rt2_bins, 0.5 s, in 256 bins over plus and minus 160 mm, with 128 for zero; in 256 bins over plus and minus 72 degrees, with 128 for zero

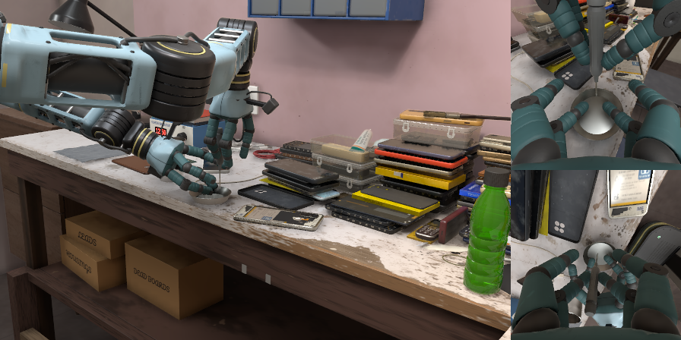R 597 -131 807, 3 14 -99, -94 -33 -8, 44, tips 19 -30 131, 19 30 131, -19 10 129, -19 -14 131. L 584 -99 753, 52 -74 -42, -82 -57 0, 87, tips 19 51 131, 19 -51 131, -19 -18 131, -19 18 131. Camera -100 -897 1070, 68 68 -27, 71 -71 1

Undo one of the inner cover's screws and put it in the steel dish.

0 124 133 127 129 128 128 155 128 128 128 128 128 128 128 128 128 128 128 128 128 128 128 128 128 128 58 128 128 128 128 128 128 128 128 128 128 128 128
